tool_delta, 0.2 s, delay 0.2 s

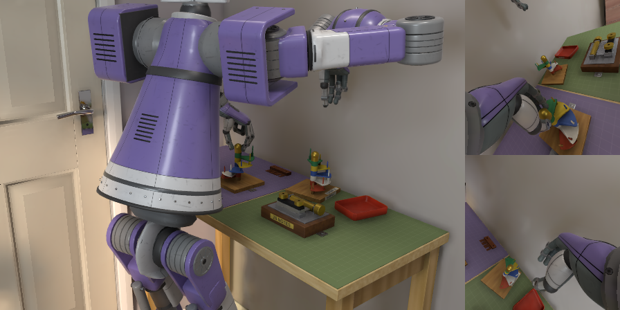R 275 314 1432, 0 100 -1, 55 1 83, 35, tips 15 22 124, 24 72 125, 7 72 125, -10 40 66. L 20 492 1567, 0 100 0, -100 0 -4, 21, tips 16 -29 124, 25 -64 126, 6 -65 125, -10 -43 56. Base. Camera 1420, 0 32 95, 100 -1 0

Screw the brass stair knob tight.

R500500499500500500499t500500500i500500500m500501500r500500500 L500500500500500477504t500501500i500497500m500498500r500500500 B500500500
